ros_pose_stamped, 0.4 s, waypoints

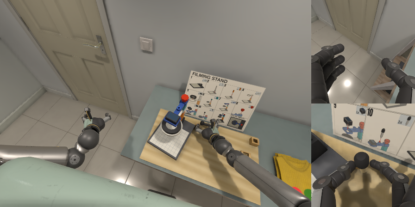R 623 -152 811, 75 34 -57, 41 -91 -1, 25, tips 0 -22 145, 23 103 129, 0 20 146, -23 102 130. L 449 418 956, 72 39 -57, 48 -88 1, 69, tips 0 44 145, 23 -43 147, 0 -43 147, -23 -43 146. Base. Camera 125 19 1632, 58 15 -80, 25 -97 0
right_pose: {position: {x: 0.6226, y: -0.1522, z: 0.8110}, orientation: {x: -0.867, y: -0.183, z: -0.453, w: 0.099}}
right_gripper: {position: 0.0246}
right_thumb: {thumb_x: 0.0000, thumb_y: -0.0225, thumb_z: 0.1447}
right_index: {index_x: 0.0230, index_y: 0.1027, index_z: 0.1290}
right_middle: {middle_x: 0.0000, middle_y: 0.0199, middle_z: 0.1464}
right_ring: {ring_x: -0.0230, ring_y: 0.1016, ring_z: 0.1302}
left_pose: {position: {x: 0.4489, y: 0.4180, z: 0.9559}, orientation: {x: -0.859, y: -0.223, z: -0.448, w: 0.112}}
left_gripper: {position: 0.0694}
left_thumb: {thumb_x: 0.0000, thumb_y: 0.0444, thumb_z: 0.1447}
left_index: {index_x: 0.0230, index_y: -0.0428, index_z: 0.1467}
left_middle: {middle_x: 0.0000, middle_y: -0.0427, middle_z: 0.1467}
left_ring: {ring_x: -0.0230, ring_y: -0.0429, ring_z: 0.1464}
base: {forward: 0.0000, left: 0.0000, turn_left: 0.000}

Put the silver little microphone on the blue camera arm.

right_pose: {position: {x: 0.6226, y: -0.1518, z: 0.8110}, orientation: {x: -0.867, y: -0.183, z: -0.453, w: 0.099}}
right_gripper: {position: 0.0169}
right_thumb: {thumb_x: 0.0000, thumb_y: -0.0207, thumb_z: 0.1450}
right_index: {index_x: 0.0230, index_y: 0.1022, index_z: 0.1288}
right_middle: {middle_x: 0.0000, middle_y: 0.0182, middle_z: 0.1463}
right_ring: {ring_x: -0.0230, ring_y: 0.1026, ring_z: 0.1292}
left_pose: {position: {x: 0.4490, y: 0.4181, z: 0.9558}, orientation: {x: -0.859, y: -0.222, z: -0.448, w: 0.112}}
left_gripper: {position: 0.0698}
left_thumb: {thumb_x: 0.0000, thumb_y: 0.0451, thumb_z: 0.1446}
left_index: {index_x: 0.0230, index_y: -0.0431, index_z: 0.1467}
left_middle: {middle_x: 0.0000, middle_y: -0.0431, middle_z: 0.1467}
left_ring: {ring_x: -0.0230, ring_y: -0.0432, ring_z: 0.1464}
